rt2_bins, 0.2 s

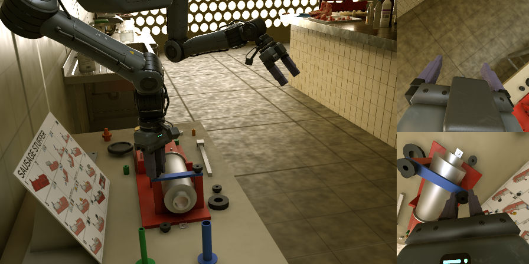R 324 -312 146, 1 0 -100, -5 -100 0, 27. L 467 275 288, 64 6 -77, -3 -99 -10, 94. Base. Camera 976 -1061 643, -52 77 -37, 84 55 -4

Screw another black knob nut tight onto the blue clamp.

0 128 128 128 128 129 42 212 128 128 128 128 128 128 0 128 128 128
